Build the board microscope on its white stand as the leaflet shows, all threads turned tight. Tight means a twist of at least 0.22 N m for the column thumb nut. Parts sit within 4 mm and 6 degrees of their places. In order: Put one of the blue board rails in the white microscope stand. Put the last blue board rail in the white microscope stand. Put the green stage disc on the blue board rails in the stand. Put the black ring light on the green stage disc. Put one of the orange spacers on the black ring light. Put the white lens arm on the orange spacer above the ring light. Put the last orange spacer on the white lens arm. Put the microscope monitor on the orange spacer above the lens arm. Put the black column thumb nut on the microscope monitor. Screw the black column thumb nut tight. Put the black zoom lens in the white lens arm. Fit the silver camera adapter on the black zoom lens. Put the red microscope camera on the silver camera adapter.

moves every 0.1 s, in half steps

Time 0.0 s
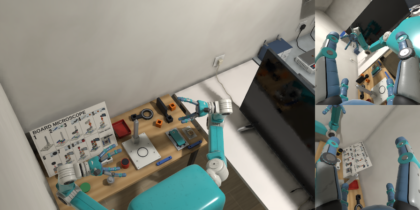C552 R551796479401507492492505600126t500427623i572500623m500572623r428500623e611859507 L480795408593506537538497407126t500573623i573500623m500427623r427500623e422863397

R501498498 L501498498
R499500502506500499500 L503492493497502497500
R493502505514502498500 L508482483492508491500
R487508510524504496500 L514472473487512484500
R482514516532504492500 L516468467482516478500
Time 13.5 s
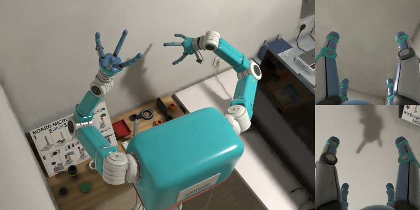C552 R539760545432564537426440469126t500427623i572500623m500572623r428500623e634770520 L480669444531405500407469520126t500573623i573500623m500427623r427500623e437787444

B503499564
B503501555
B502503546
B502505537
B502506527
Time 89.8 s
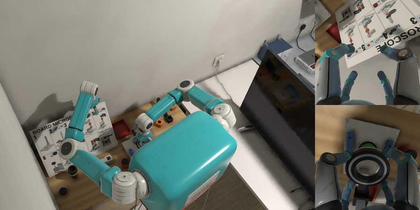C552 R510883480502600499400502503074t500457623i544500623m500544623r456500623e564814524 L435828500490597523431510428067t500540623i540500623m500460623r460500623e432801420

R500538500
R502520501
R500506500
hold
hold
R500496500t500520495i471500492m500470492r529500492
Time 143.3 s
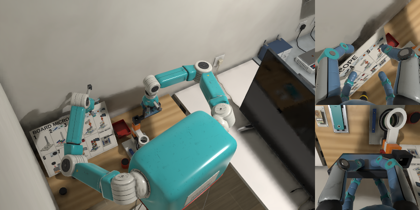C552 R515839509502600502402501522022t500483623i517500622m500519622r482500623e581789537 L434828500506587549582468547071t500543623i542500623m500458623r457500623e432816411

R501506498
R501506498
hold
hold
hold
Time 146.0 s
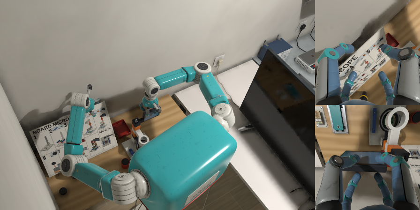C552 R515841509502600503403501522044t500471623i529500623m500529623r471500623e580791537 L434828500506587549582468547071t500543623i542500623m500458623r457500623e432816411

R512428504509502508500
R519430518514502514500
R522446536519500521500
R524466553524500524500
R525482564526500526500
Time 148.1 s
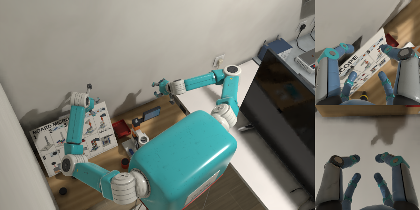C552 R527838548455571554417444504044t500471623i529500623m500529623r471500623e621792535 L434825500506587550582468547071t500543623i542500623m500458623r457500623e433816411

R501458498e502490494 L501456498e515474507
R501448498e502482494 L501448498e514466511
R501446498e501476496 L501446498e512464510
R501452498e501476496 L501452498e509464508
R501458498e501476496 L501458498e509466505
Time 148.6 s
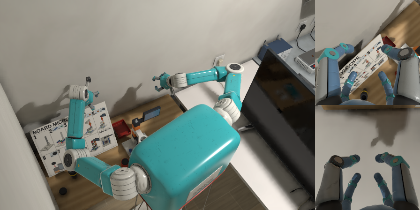C552 R527825548455571554417444504044t500471623i529500623m500529623r471500623e622786534 L435812500506587550582468547071t500543623i542500623m500458623r457500623e436807413

R501458498e500476497 L501458498e509466505
R501458498e500476497 L501458498500498500500e509466505
R501456498e500474497 L501458498e509466505
R501456498e498476496 L501456498e511466506
R501458498e499478494 L500456497e511466506
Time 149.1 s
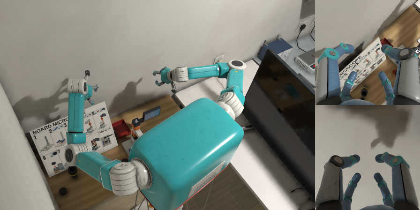C552 R527814548455571554417444504044t500471623i529500623m500529623r471500623e622779533 L435801500506587550582467547071t500543623i542500623m500458623r457500623e438798415

R501458498e499478494 L501458498e511466506
R501464498e501482493 L501462498e513470506
R501474498e499490492 L501474498e517478504
Re499504492 L501488498e515492504
Le507502503
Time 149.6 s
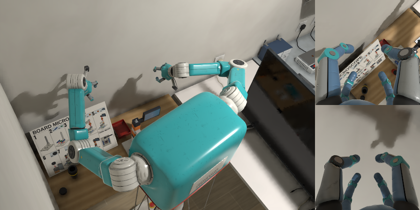C552 R527808548455571554417444504044t500471623i529500623m500529623r471500623e622776531 L435795500506587550582467547071t500543623i542500623m500458623r457500623e442791416

hold
hold
R501494498
L501496496t500496500i496500500m500504500r504500500
L497506485497498500500t500490500i495500500r510500500
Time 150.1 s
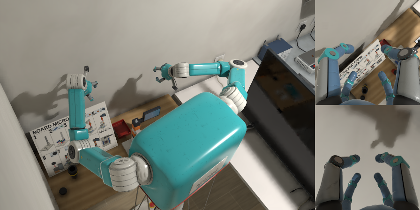C552 R527808548455571554417444504044t500471623i529500623m500529623r471500623e622776531 L434795500506587550582468547068t500541623i541500623m500459623r459500623e442792416

L491520467494496501500t500495500m500505500r505500500
L483534448493494499500t500495500i495500500m500504500r505500500
L477546433491492498500t500497500i495500500m500504500r504500500
L477554427490490497500i495500500m500504500
L478560426490488497500t500497500m500504500r505500499
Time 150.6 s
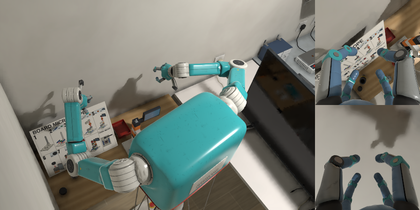C552 R527808548455571554417444504044t500471623i529500623m500529623r471500623e622776531 L429808484503590543578471556055t500533623i534500623m500465623r466500623e441800405

L477564427490486497500t500490498i486500497m500514497r515500496
L474566430490484497500t500498500i497500500m500503500r504500500
L474570433491484498500t500502501i501500501m500499501r497500501
L475572436493482497500t500505501
L475574439493482497500
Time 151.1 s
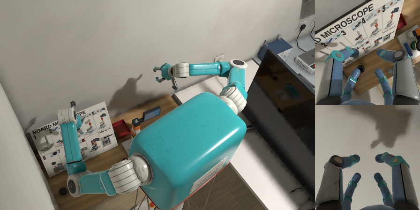C552 R527808548455571554417444504044t500471623i529500623m500529623r471500623e622776531 L422828465500593536567473569051t500532623i531500623m500468623r469500623e444811388

L475576441490482497500i502500500
L477576443490482497500
L476576444490482497500e513516452
L474578443488484498500
L477578443487484500500
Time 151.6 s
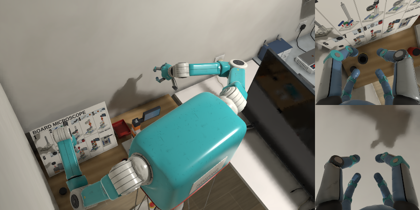C552 R527808548455571554417444504044t500471623i529500623m500529623r471500623e622776531 L415850449498597526554480582052t500533623i533500623m500468623r467500623e448816374

L478576441487484500500
L476574440487486500500
L476574440484486500500
L476576440484486500500
L476574440484488500500
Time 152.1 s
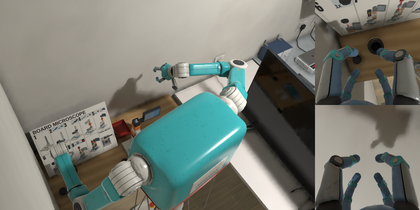C552 R527808548455571554417444504044t500471623i529500623m500529623r471500623e622776531 L409869434495599513543490590052t500533623i533500623m500468623r467500623e452819367

L478572438483488502500
L479568440485490503500e498498486
L480562445486490502500
L484548456489492501500
L490530471493496502500
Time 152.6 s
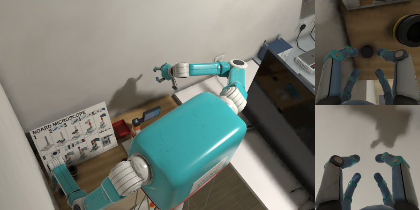C552 R527808548455571554417444504044t500471623i529500623m500529623r471500623e622776530 L403888418494600498534504594052t500533623i533500623m500468623r467500623e452819364

L497512485496498502500
L499502494
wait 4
L500496500
hold
L500496500
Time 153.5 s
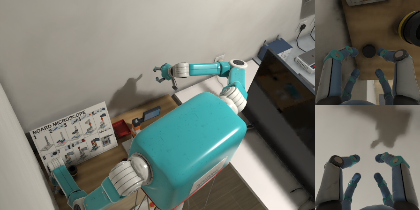C552 R527808548455571554417444504044t500471623i529500623m500529623r471500623e622776530 L403889417493600497534505594052t500533623i533500623m500468623r467500623e452819365

hold
hold
L503516497500494500500
L504536495500490500500
L504556495500490500500
L503564497500492500500
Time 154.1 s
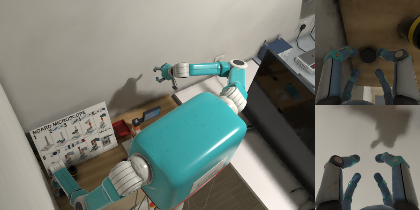C552 R527808548455571554417444504044t500471623i529500623m500529623r471500623e622776530 L403898416494600496527505596052t500533623i533500623m500468623r467500623e454820368

L501554498
L503536500
L501516498
hold
hold
Lt500496500i495500500m500504500r504500500
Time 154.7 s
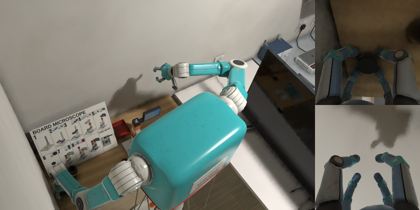C552 R527808548455571554417444504044t500471623i529500623m500529623r471500623e622776530 L403905416494600496527505596052t500533623i533500623m500468623r467500623e454820373

Lt500495500m500505500r505500500
Li495500500m500505500r505500500
Lt500495500i495500500m500505500r505500500
Lt500495500i495500500m500505500r505500500
Lt500495500i495500500m500505500r505500500
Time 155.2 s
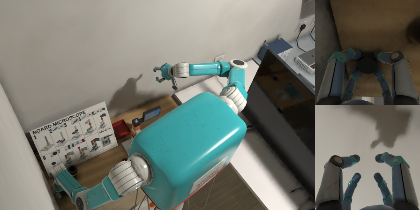C552 R527808548455571554417444504044t500471623i529500623m500529623r471500623e622776530 L403905416494600496526505596037t500525623i525500624m500474624r474500623e454820373

Lt500495500i495500500m500506500r505500500
Lt500497499i496500498m500505498r504500498
Lt500492496i487500494m500513494r513500494
Lt500486493i479500490m500521489r521500490
Lt500484492i477500489m500523488r523500489
Lm500522489
